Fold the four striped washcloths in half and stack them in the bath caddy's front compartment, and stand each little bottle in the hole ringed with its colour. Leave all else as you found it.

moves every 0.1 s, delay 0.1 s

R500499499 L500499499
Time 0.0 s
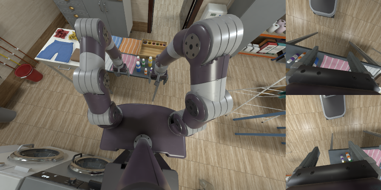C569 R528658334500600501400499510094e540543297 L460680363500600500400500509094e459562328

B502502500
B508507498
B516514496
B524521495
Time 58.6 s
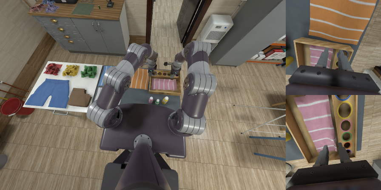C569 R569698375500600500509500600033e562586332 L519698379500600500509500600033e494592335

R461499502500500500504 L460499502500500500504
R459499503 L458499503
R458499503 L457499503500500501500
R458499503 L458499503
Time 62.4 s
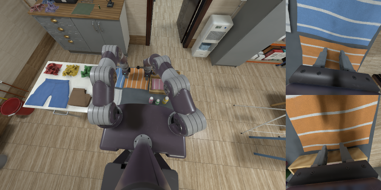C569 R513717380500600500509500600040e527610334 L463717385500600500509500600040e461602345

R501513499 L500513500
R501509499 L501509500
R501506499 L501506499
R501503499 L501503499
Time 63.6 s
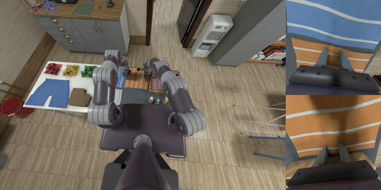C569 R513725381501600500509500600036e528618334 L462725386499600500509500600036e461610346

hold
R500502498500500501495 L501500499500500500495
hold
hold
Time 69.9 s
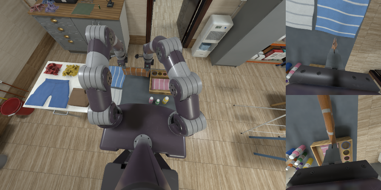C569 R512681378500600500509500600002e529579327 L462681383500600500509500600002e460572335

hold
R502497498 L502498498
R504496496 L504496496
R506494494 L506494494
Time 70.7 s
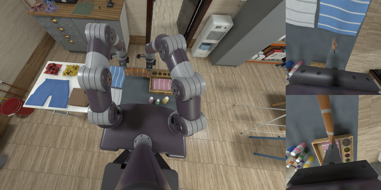C569 R516678375500600500509500600002e531575325 L466678380500600500509500600002e462569333

R512495490e503497498 L512495490e507493499
R514497490 L514497489
R517499488 L517499489
R520500486 L520499487
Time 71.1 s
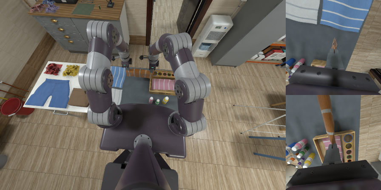C569 R522677371500600500509500600002e534571323 L472677376500600500509500600002e465566331

R523499485 L523499485
R526499483 L526500482
R529499481 L529499482
R530499481 L531499481
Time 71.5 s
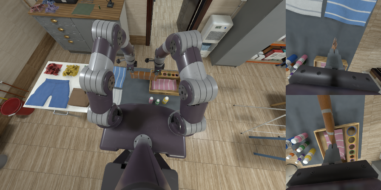C569 R531677365500600501509499600002e540567320 L480677370500600500509500600002e471564328

R532499480499500500500 L532499480
R533499479 L533499479
R533499478 L534499479
R532499479 L533499479
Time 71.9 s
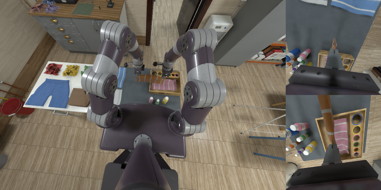C569 R545677357500600500509500600002e548562317 L494677361499600500509500600002e480562324

R532499479 L533499479
R531499479 L531499479
R530499479 L530499479
R527499480 L528500481
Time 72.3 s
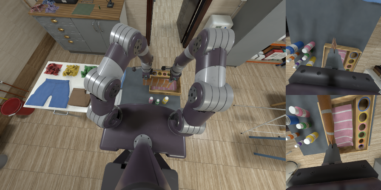C569 R561677347500600500509500600002e556559313 L510677352499600501509500600002e488562319

R525499482 L525500481
R522500483 L521499482
R518499484 L518499484
R513499485 L514499486
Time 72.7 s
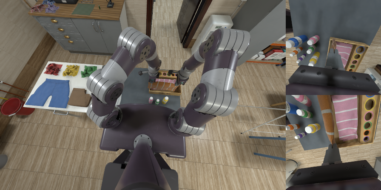C569 R571677340500600500509500600002e563558309 L520677345499600500509500600002e495562314

R509499487500500500500 L510500487
R506501489 L506502488
R504504488 L504504488
R503507489 L503507489
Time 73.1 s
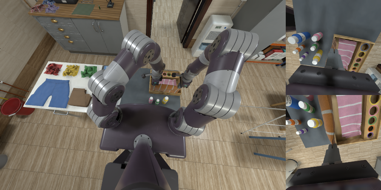C569 R576677334500600500509500600002e567557307 L525677339500600500509500600002e498562312

R503510489 L503510489
R502512489 L502512490
R502513490 L502513491
R501512491 L501512491
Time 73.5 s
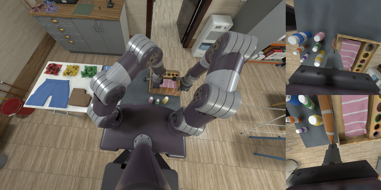C569 R578683329500600500509500600002e569559308 L527683334499600500509500600002e501564311

R501511493 L501511492
R500508495 L500508494
R499505496 L500505497
L499502498
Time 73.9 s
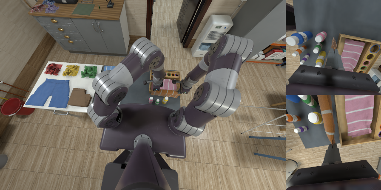C569 R579687327500600500509500600002e571563310 L528687332500600500509500600002e504568311

hold
hold
hold
hold
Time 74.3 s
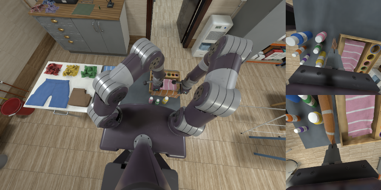C569 R579688326500600500509500600002e571563310 L528688331500600500509500600002e504568311

L498500499
R498499500
hold
L498499499
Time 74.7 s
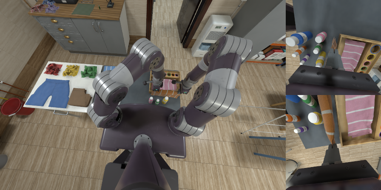C569 R578688327500600500509500600002e571563310 L528688331500600500509500600002e504568311

hold
hold
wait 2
R499500501 L499500501
R499501503 L499501504
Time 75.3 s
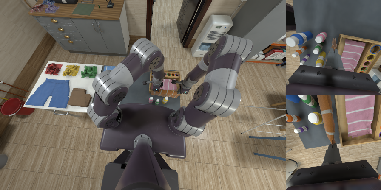C569 R578688327500600500509500600002e571563310 L528688331500600500509500600002e504568311

R499503507 L500503507
R500504509 L500504510
R500505512 L500505512
R500506513 L500506513
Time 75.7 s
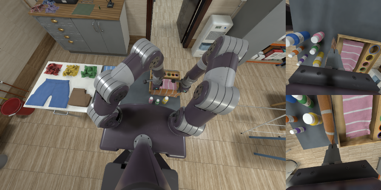C569 R579690331500600500509500600002e571565312 L528690335499600500509500600002e504570313

R500505513 L500506514
R500505513 L500506514
R500505513 L500505512
R500505513 L500505512
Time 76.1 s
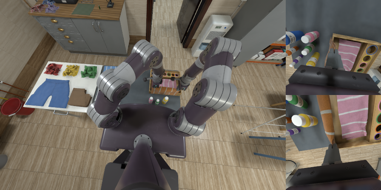C569 R579693336500600500509500600002e571569315 L528693341500600500509500600002e504574317

R500506512 L500506513
R501506513 L501506514
R501506514 L501506514
R500506513 L500507513
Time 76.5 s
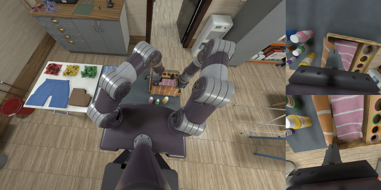C569 R580696343500600500509500600002e571573319 L529696348500600500509500600002e504579320

R500507513 L500507513
R500508513 L500508513
R500508512 L500509512
R500509512 L500509512
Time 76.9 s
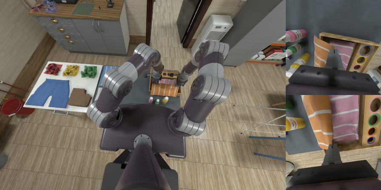C569 R580700349500600500509500600002e571578322 L530700354500600500509500600002e504584324

R500509512 L500509512
R500509511 L500509511
R500509511 L500510511
R500509511 L500509511
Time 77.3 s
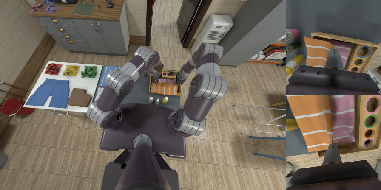C569 R581705354500600500509500600002e571584325 L530704359500600500509500600002e504590327

R500509511 L499509511
R500509510 L499510510
R500509510 L500510510
R500509510 L500509510
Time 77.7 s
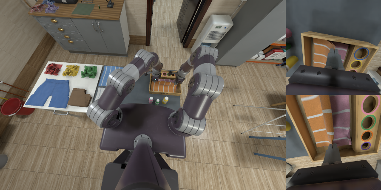C569 R581709360500600500509500600002e571590328 L530709364500600500509500600002e503597329

R500509509 L500508509
R500508508 L500508509
R500508509 L499508509
R500507509 L500507509
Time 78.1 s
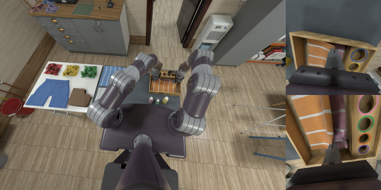C569 R582714364500600500509500600002e571595330 L531714369500600500509500600002e503603331

R500506508 L500506508
R500505508 L499506507
R500504507 L500505507
R500503507 L500504506
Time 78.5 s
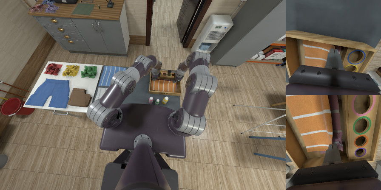C569 R582717368500600500509500600002e571600332 L531717373500600500509500600002e502609333

R499503506 L499504506
R499502506 L499503505
R500501505 L499502503
R500500503 L500501502
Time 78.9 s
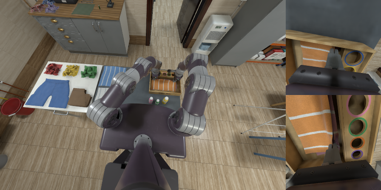C569 R582718371500600500509500600002e571604332 L531719375500600500509500600002e502614333

hold
hold
hold
R499499500500500500510 L498499500500500500510
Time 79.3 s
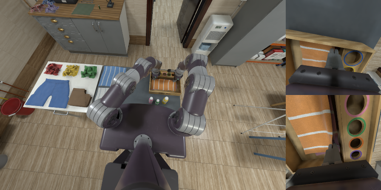C569 R582719372500600500509500600002e571604333 L532719376500600500509500600002e502615333

R499499501500500500512 L499499501500500500512
R499499501 L499499501
R499499501
R499498500
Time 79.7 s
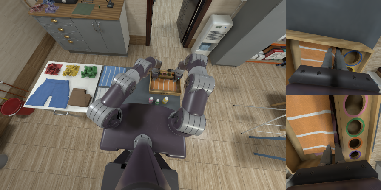C569 R582719373500600500509500600014e571605333 L532719377500600500509500600014e501616334

L499498499
R499497499 L499497499
R499496499 L499496499
R499494499 L499494499
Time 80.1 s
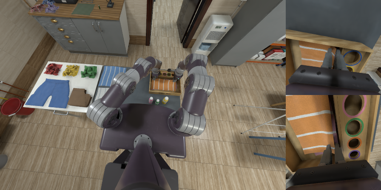C569 R582718373500600500509500600014e571605333 L532719377500600500509500600014e501615334

R499492499 L499492499
R499489499 L499490499
R499487499500500500503 L499487499500500500503
R499485499 L499484499
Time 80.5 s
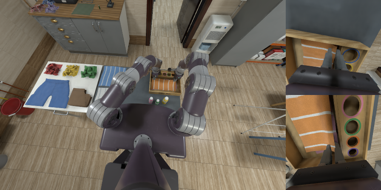C569 R582715373500600500509500600014e571602332 L532715377500600500509500600014e501612334

R499484499500500500504 L499483499500500500504
R498481500 L497481499
R496478500500500500506 L495479499500500500506
R494477499 L494476499
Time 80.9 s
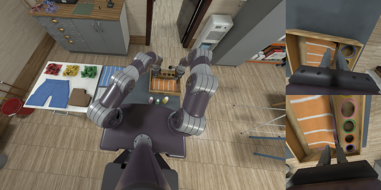C569 R582707373500600500509500600027e571596331 L531707377500600500509500600028e501605333

R493477499 L493476499500500500503
R494481499 L494480499
R495486499 L495486499
R497493499 L497492499
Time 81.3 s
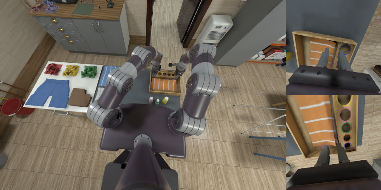C569 R580698373500600500509500600027e569588330 L529698377500600500509500600031e500596333

R499497500500500500503
hold
hold
hold
hold
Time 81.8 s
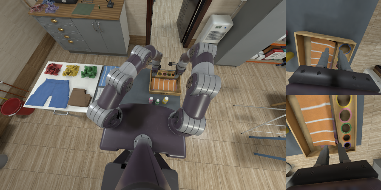C569 R580697373499600500509500600030e568586330 L529697377500600500509500600031e499594333

B501503500
B502513500
B504527500
B506540500
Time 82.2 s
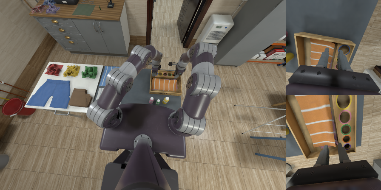C569 R578698373499600500509500600030e566586330 L528697377499600500509500600031e497594333

B508549501
B509555501
B509558500
L502499499 B509557500
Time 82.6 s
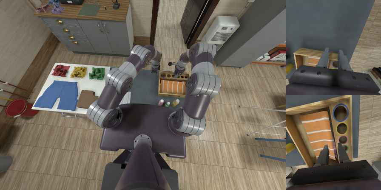C569 R579697373500600500509500600030e572586329 L528697377500600500509500600031e503594332

B508550500
B507542501
R502500498500500500500 B505531501
R502500498 B502517500
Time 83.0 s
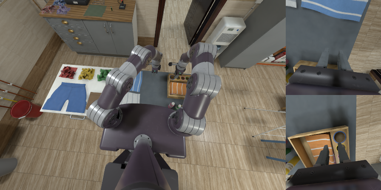C569 R580697373500600500509500600030e570586329 L529697377500600500509500600031e501594333

hold
hold
hold
hold
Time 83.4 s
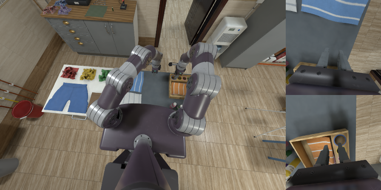C569 R580698373500600500509500600030e568586330 L529697377500600500509500600031e499594333

hold
hold
hold
hold
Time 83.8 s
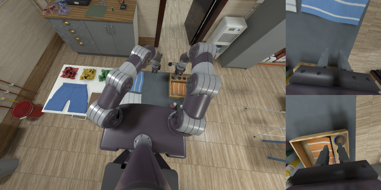C569 R580697373500600500509500600030e569587329 L529697377500600500509500600031e500594333

R496499499 L496499499
R490499499 L490499499
R482499499 L482499499
R476499499 L476499500500500500503
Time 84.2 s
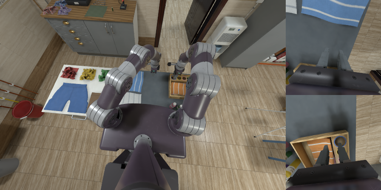C569 R576698373500600500509500600030e567586330 L526697377500600500509500600031e498594333

R470499499 L469500500
R464499500500500500503 L464499500
R459499500 L460499500
R456500500 L456500499
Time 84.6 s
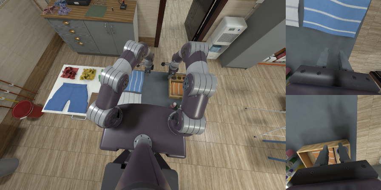C569 R563698373500600500509500600033e559585331 L512698378500600500509500600034e491589335

R453500500 L453500499
R451500500500500500503 L451500500500500500503
R451500500 L451500500
R451500500 L450500500500500501503
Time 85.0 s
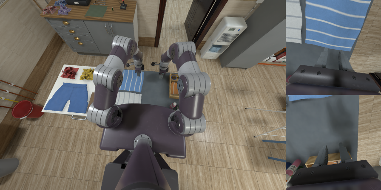C569 R542698374501600500509500600036e547586331 L491698378501600500509500600037e480585338

R452500500 L452500500
R453500499 L454500500
R457501500 L456501499
R460501500501500501503 L460501499
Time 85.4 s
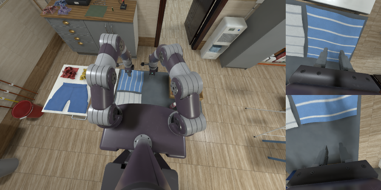C569 R523698374501600500509500600036e534588330 L473698379500600500509500600038e467583339

R465501499 L465501500
R470500499 L470501500500500500503
R477501499 L477500499
R484502498500500500500 L484501498500500501500
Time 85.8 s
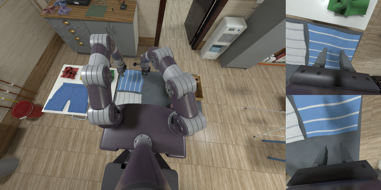C569 R506699374500600500509500600039e525592329 L455700379501600500509500600041e457584340

R489504498 L489504498
R493507498 L492506498
R494510499 L494509498
R494513498 L495513499
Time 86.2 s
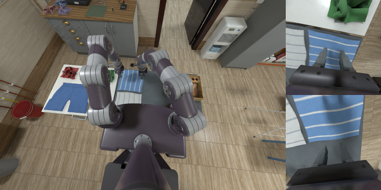C569 R501702374500600500509500600039e521595328 L450702379500600500509500600041e453586340

R495515498 L495516498
R496516498 L495516498
R497515498 L496515498
R497513498 L498513499
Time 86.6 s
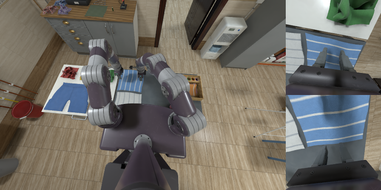C569 R498709374500600500509500600039e519602329 L448710378500600500509500600041e451591342

R498510499 L499509498
R500506499 L499505498
R500502499 L500502499
hold
